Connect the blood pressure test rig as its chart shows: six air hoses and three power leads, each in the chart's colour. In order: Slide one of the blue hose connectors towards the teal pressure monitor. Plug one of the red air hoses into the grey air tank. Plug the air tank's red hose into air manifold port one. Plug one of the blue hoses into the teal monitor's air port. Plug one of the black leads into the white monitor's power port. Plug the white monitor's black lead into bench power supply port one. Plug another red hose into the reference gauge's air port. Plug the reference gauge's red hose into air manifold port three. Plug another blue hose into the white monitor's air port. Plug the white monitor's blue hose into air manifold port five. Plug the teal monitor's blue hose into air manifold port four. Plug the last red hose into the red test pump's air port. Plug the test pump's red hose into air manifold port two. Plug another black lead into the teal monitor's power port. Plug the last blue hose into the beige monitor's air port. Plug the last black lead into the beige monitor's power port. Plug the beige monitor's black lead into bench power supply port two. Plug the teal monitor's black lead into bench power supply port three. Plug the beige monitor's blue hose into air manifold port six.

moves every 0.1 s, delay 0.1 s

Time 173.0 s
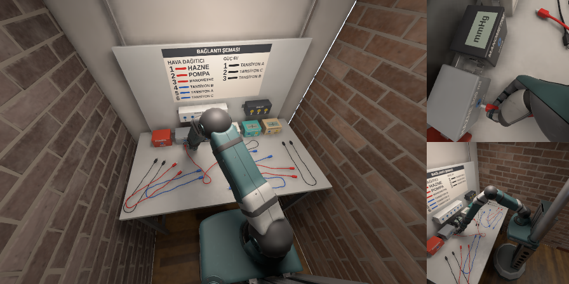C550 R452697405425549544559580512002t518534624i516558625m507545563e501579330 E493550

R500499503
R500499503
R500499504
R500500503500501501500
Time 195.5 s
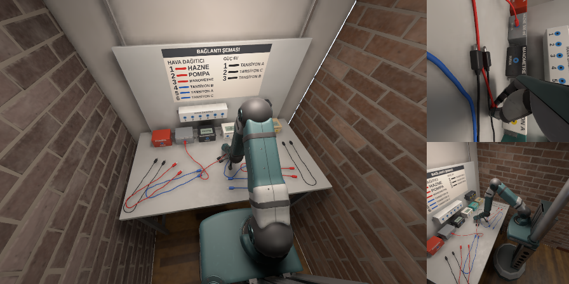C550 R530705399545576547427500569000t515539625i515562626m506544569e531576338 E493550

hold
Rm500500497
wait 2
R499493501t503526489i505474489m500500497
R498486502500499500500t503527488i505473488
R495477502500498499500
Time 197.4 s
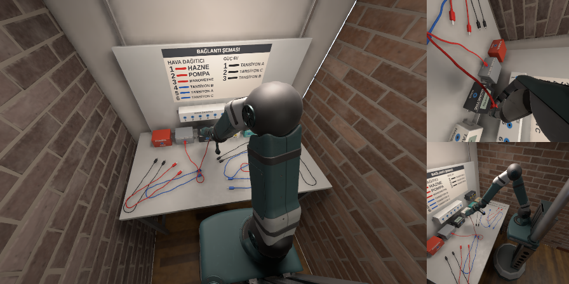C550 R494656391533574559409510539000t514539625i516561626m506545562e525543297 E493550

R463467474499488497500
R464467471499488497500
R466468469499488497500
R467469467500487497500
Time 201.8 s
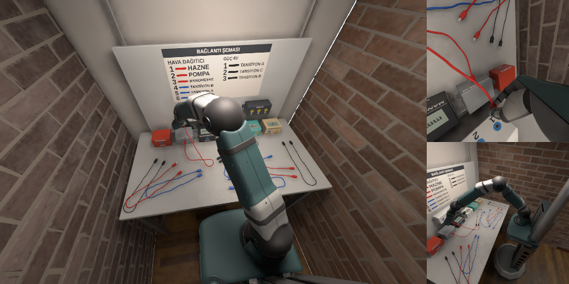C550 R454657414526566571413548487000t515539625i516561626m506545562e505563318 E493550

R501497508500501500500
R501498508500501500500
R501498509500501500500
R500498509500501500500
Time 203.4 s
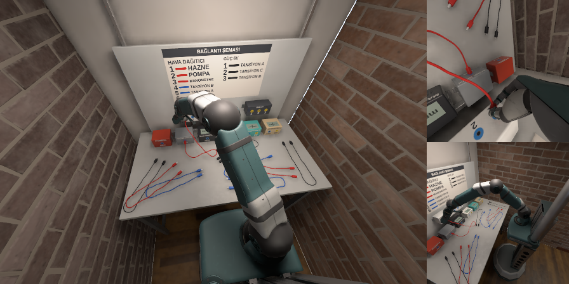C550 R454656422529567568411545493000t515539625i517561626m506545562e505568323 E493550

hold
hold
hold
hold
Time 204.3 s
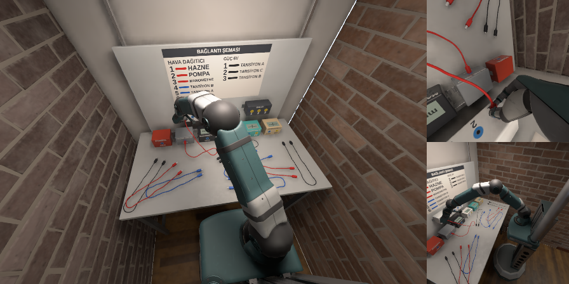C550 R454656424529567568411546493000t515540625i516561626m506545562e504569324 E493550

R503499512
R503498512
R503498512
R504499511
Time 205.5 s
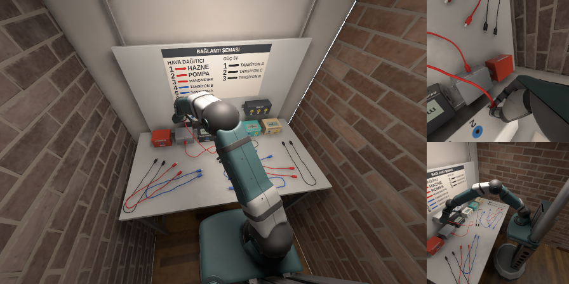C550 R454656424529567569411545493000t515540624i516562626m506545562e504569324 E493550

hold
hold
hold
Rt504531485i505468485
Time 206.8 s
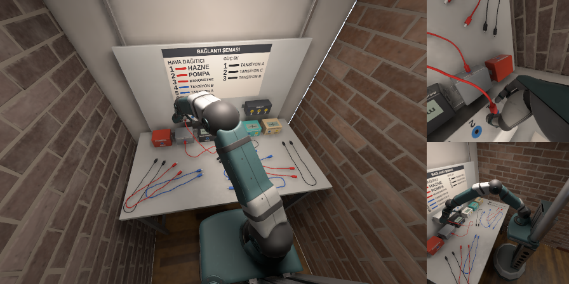C550 R454656424529567569411545493017t515525624i515570626m506544569e504569324 E493550

R500499498m500500502
R499495490500499500500m500500502
R497489479500498500500i500499500
R498487463500496500500
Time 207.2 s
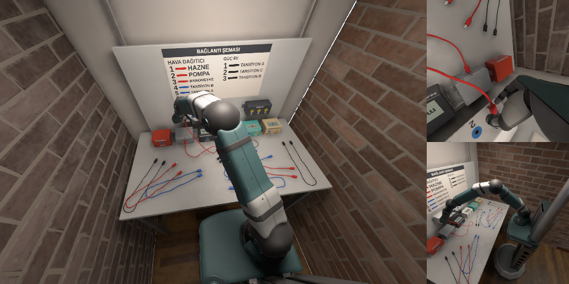C550 R453654421528567569411545493015t515526624i515568625m507544572e505565320 E493550

R502489450500496500500m500500502
R512495445500498501500
R523501448499500502500
R539507461499506503500
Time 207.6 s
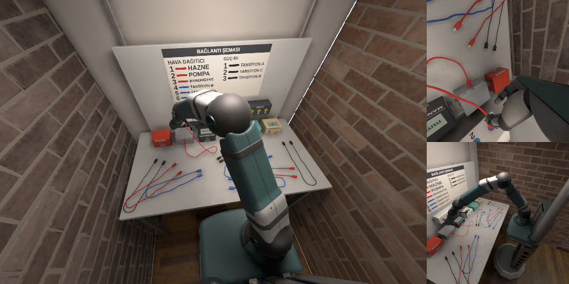C550 R456651401524566571411544489015t515526624i515568625m507544574e511552307 E493550

R551511476498512504500
R558512489498516506500
R561511497499519506500
R562509502499520507500
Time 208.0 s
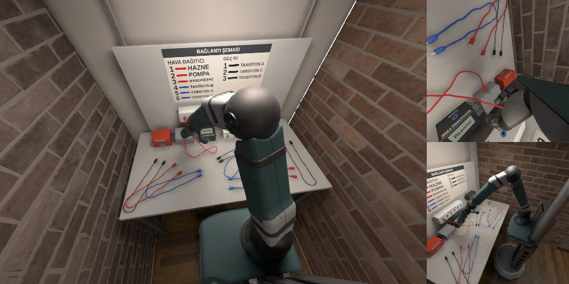C550 R478655391532569565407537505015t515526624i515568625m507544575e520546301 E493550

R563508505499521507500
R564506508500521507500
R564504510500522507500
R565504510501522507500
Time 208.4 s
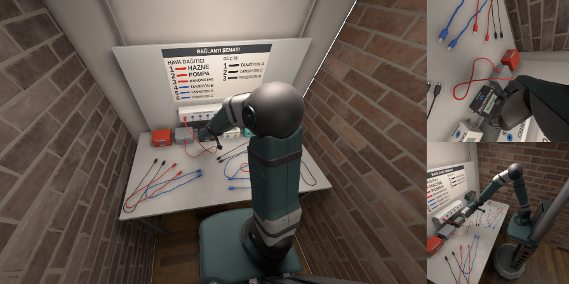C550 R504659392542574553410527534015t515526624i515568625m507544575e528545301 E493550

R566505510501522507500
R566506509502522507500
R565507508502522507500
R565510506502522507500
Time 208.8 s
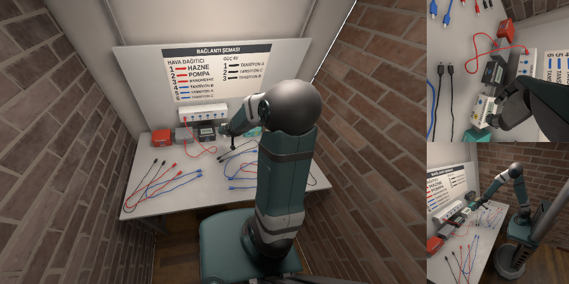C550 R530661395549578539423517562015t515526624i515568625m507544575e535545304 E493550

R565514504503521506500
R564519502503521506500
R561523501504520506500
R556532502504518505500
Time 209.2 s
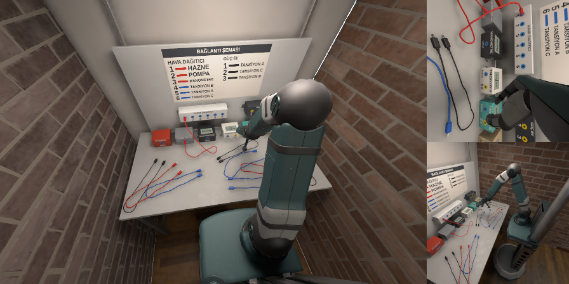C550 R556668396551582526445507583015t515526624i515568625m507544575e544549311 E493550

R549540504503516505500
R535544506502511503500
R521542506502506501500
R510533506
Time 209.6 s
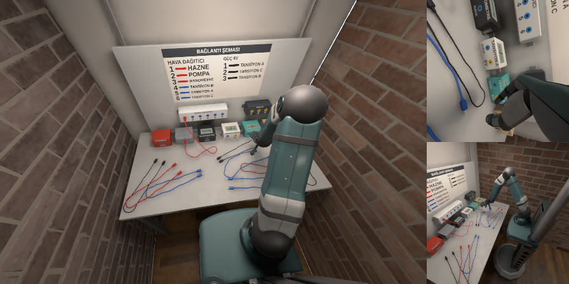C550 R573685397550585520462501593015t515526624i515568625m507544575e552561324 E493550

R503523505
R501512502500500500500
hold
hold
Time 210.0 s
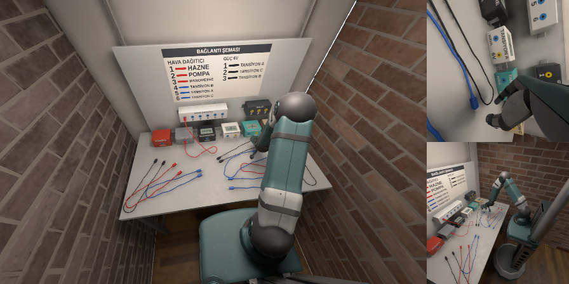C550 R575693399550585519463500593015t515526624i515568625m507544575e554566329 E493550

hold
R496504499499502503500i500499500
R492508497498504506500t501506499i501494499m500500499
R490514496498505508500t500501500i500499500
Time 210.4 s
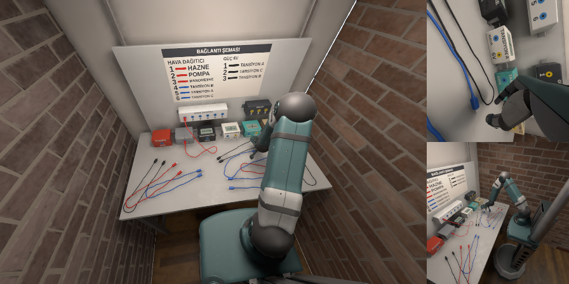C550 R574694399548586518465500594015t515526624i515567625m507544575e553566330 E493550

R490518497498506508500t500508498i501492498m500500498
R493519498498504506500t499499500i499501500m499500500
R496516499
R498512499i499504501m500500501
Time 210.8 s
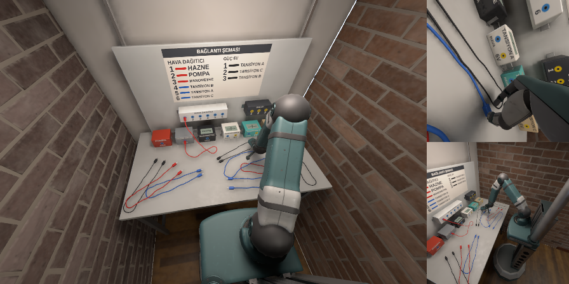C550 R570702397540591512472500596008t515530623i515563625m506544573e553571333 E493550

R499507500t500498501
R500503500
R500501500
hold
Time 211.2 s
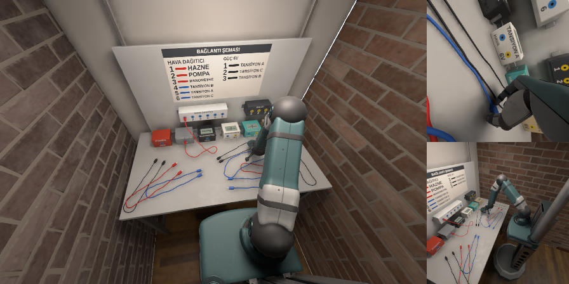C550 R570704397540591512471500596012t515528624i515566625m507544574e554573334 E493550

hold
Rt501506500i501496500
hold
Ri500495500
Rt500506500i500495500
Ri500495500
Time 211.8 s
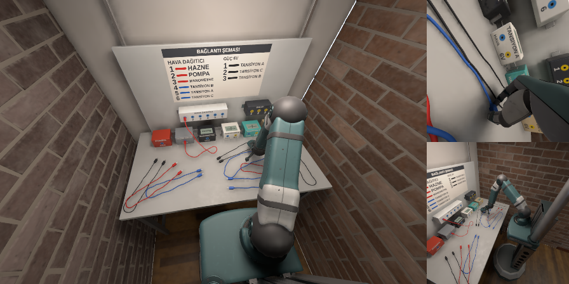C550 R570704397540591512471500596005t515533625i515562625m507544574e554572334 E493550

Rt500503500i500499500
Rt501507497i501493497m500500499
Rt502515494i502485494m500500497
Rt503517493i503483493
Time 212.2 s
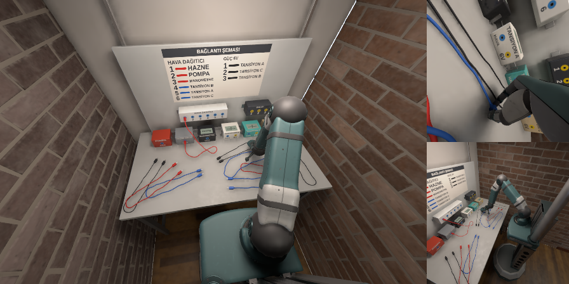C550 R570704397540591512471500596002t514535624i516560625m507544574e553573334 E493550

Rt502510497i502490497m500500497
Rt501508498i501492498m500500497
Rm500500497
Rt501509497i501491497m500500497
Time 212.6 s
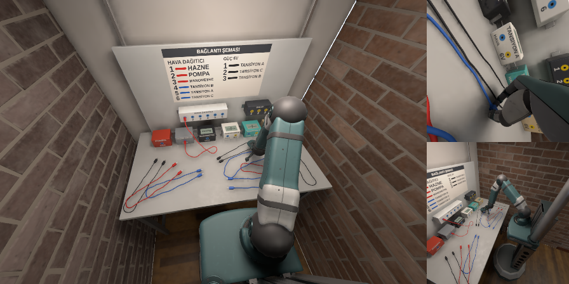C550 R570704397540591512471500596002t515535624i516559625m507544569e554573334 E493550

Ri501492497m500500497
Rm500500497
Rm500500497
hold
Ri501492498m500500497
hold
R501497500t502510497i502490497m500501498
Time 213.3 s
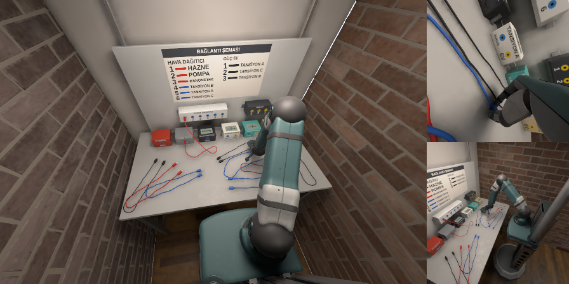C550 R570704397540591512471500596002t515535624i516559625m507544564e553573334 E493550

R502490500
R504481499499500499500
R506473497498499498500
R510465495497498497500t501511497
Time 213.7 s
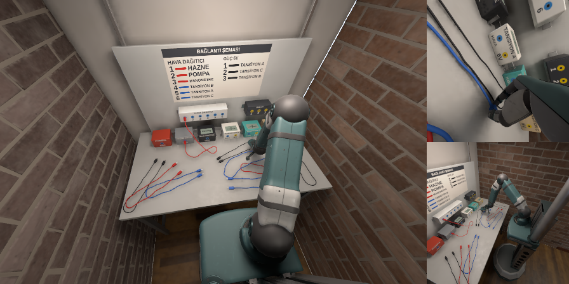C550 R571699397541590512471501596002t515535624i516559625m507545562e553567330 E493550

R514458491496497495500
R516454485495496494500t502512496i501489496
R518452481495496494500t503514495i502486495
R519451477494496493500t503517494i503484494
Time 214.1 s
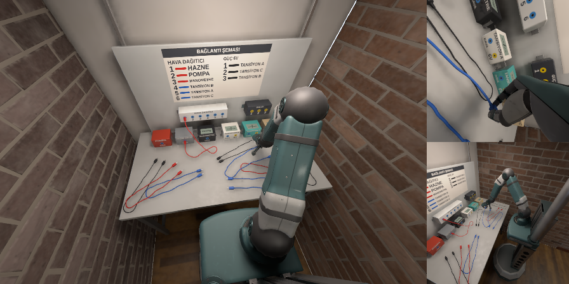C550 R577681392547588509467508594002t515535624i516559625m507545562e552553315 E493550

R519453473493495493500t503519493i503481492
R518454470493495493500t503521492i503479491
R517456467493494493500t503523491i503477490
R516457464492494493500
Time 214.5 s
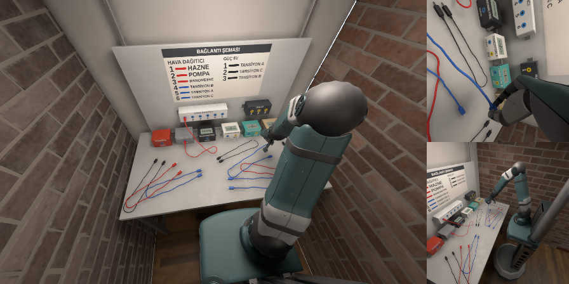C550 R584660380555583505461520590001t515536624i516559625m507545562e549542295 E493550

R515459461492494494500
R512461459492494494500
R510464456491493494500
R508467458490491494500
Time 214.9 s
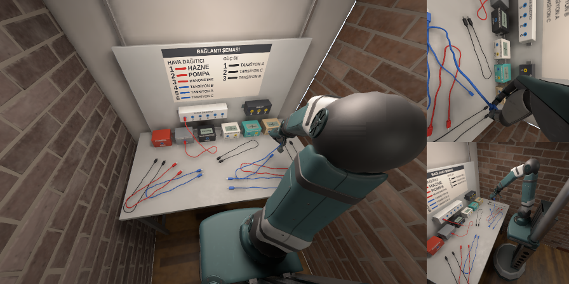C550 R588643363563578503455534583001t514536624i519558625m507545562e542537273 E493550

R505472465489487493500t506523490
R502487487488482493500
R500508520489478494500
R497524543490477494500t506520492i500480491
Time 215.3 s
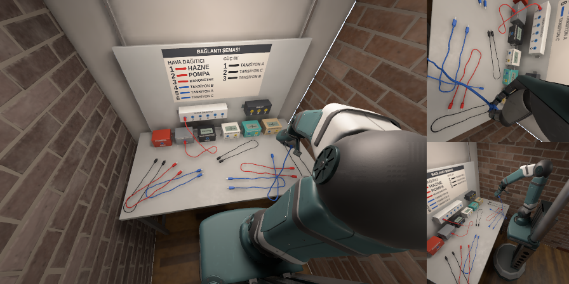C550 R590634355569572506443550565000t514536624i519558625m507545562e540536270 E493550

R493531549492477495500t506517494i500483493
R488532546493478495500t507520493i503481492
R484534543494479495500t505522491i504479491
R482536542495479496500t503524490i503478490
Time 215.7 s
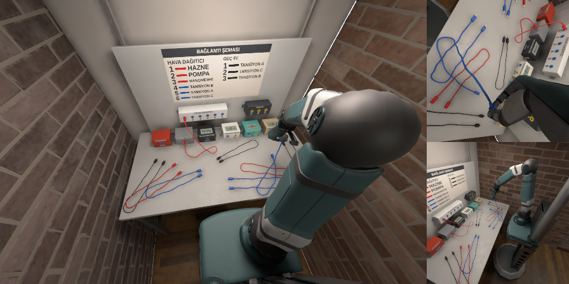C550 R586647374570568521430561536001t518535624i519558625m507545562e547541292 E493550

R481539541495480496500i500477489
R480540538495481496500i501477489
R478541535496481496500
R477543532496482497500
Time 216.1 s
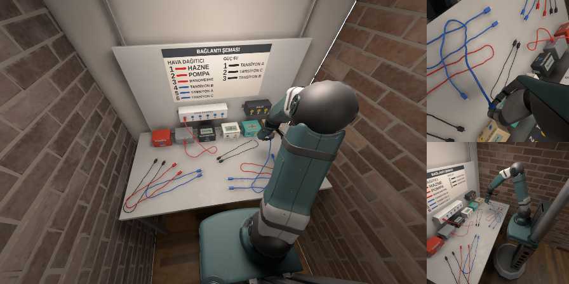C550 R579663391566567535427567510001t517536624i517558625m507545562e549550312 E493550

R478545530497484497500i504478490
R479546529497486497500
R480547528498487498500
R484543527499490498500
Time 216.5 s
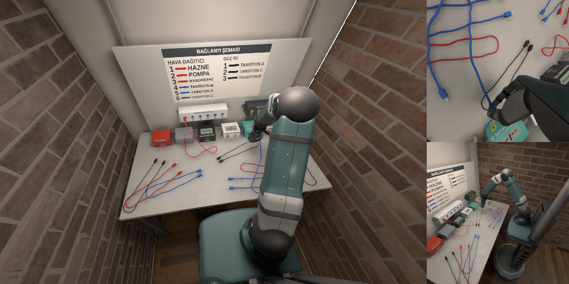C550 R571683404559566545430570489001t517536624i520558625m507545562e548565329 E493550

R488534525499493499500i500477489
R492524521
R495513516501498500500
R497506510t504520492i503481492
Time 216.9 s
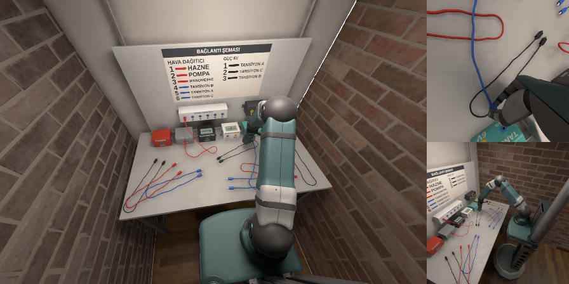C550 R566696414556567549432571482001t517536624i516558625m507545562e547576337 E493550

R498501505t503518493i503483493
Rt502510497i502490497
Ri502491497
R500500500t500510497
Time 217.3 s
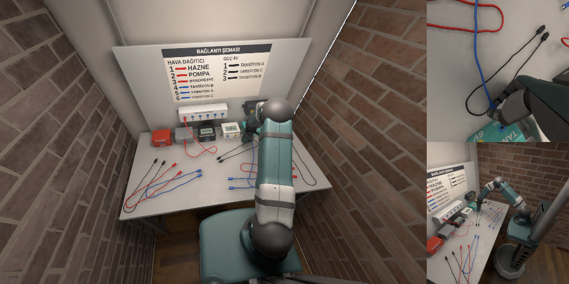C550 R566697416556566550432571482002t518535624i516559625m507545562e547576338 E493550

hold
hold
hold
R500500502
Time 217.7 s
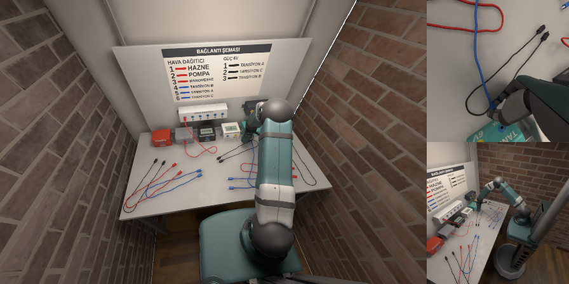C550 R566697416556566550432571482002t518535624i516559625m507545562e547577338 E493550

R499500504
R498501506500499500500
R498501507
R498500508
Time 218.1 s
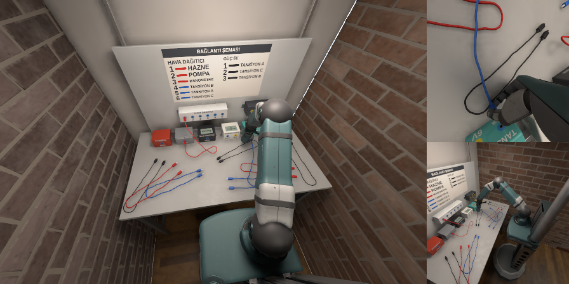C550 R565697418555566551432571482002t518535624i516559625m507545562e547578339 E493550

R498500507
R498500506t499510497i501489496
R499500506500499500500
R499499505
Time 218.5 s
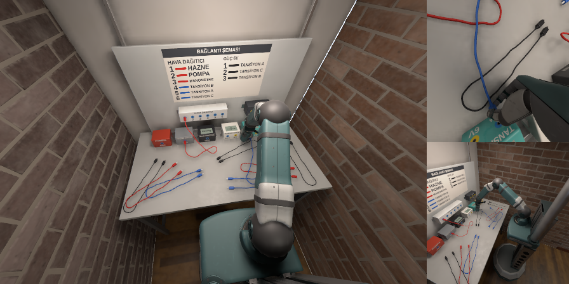C550 R565697421555566551432571482002t517535624i516559625m507545562e547580340 E493550

R499499504
R500500502
R500502501499499500500
R501500502496497499500
